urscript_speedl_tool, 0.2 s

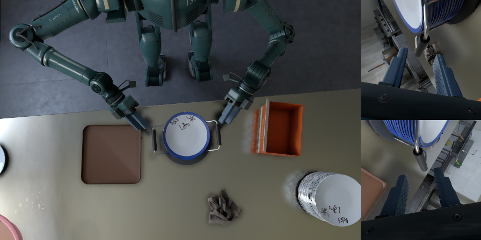R -163 1031 114, 60 46 -66, 65 -76 6, 38. L 151 1039 137, -48 45 -75, 64 76 5, 38. Base. Camera 2000, -2 99 13, 100 2 0

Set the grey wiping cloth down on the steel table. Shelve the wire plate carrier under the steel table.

speedl(in_tool([0.001, 0.000, 0.020, 0.00, 0.00, 0.00]), a=5) # right
rq_move(168) # right
speedl(in_tool([-0.002, 0.000, 0.018, 0.00, 0.00, 0.00]), a=5) # left
rq_move(166) # left
set_base([0.000, 0.000, 0.00])
